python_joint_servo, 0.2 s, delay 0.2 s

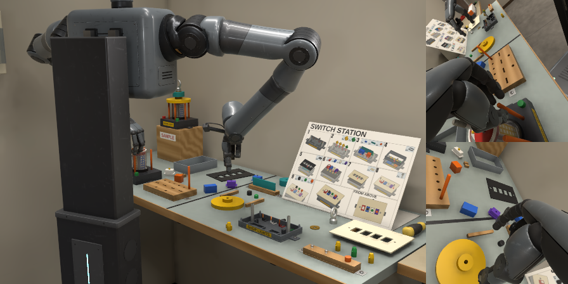R joints 21 88 -87 132 -22 -36 94, 341 -209 141, 0 0 -100, 93 37 0, 46, tips 16 4 123, 27 88 125, 6 44 75, -13 40 66. L joints 48 74 -78 101 126 -50 -96, 434 246 131, 2 -7 -100, 26 96 -6, 17, tips 17 -30 124, 25 -64 124, 6 -64 124, -13 -40 67. Torso joints 894. Base. Camera -1151 -834 581, 89 41 -21, 42 -91 -1
right.servo_j([0.363, 1.529, -1.511, 2.304, -0.382, -0.625, 1.632])
right.gripper.move(0.046)
right.move_thumb(0.016, 0.004, 0.123)
right.move_index(0.027, 0.088, 0.125)
right.move_middle(0.006, 0.044, 0.075)
right.move_ring(-0.013, 0.040, 0.066)
left.servo_j([0.832, 1.298, -1.360, 1.756, 2.196, -0.866, -1.671])
left.gripper.move(0.017)
left.move_thumb(0.017, -0.030, 0.124)
left.move_index(0.025, -0.064, 0.124)
left.move_middle(0.006, -0.064, 0.124)
left.move_ring(-0.013, -0.040, 0.067)
torso.move(0.894)
base.move(0.000, 0.000, 0.000)

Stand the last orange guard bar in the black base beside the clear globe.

right.servo_j([0.363, 1.530, -1.510, 2.302, -0.382, -0.623, 1.633])
right.move_middle(0.006, 0.044, 0.074)
left.servo_j([0.887, 1.349, -1.365, 1.928, 2.121, -0.808, -1.476])
left.move_middle(0.006, -0.064, 0.125)
left.move_ring(-0.013, -0.040, 0.066)
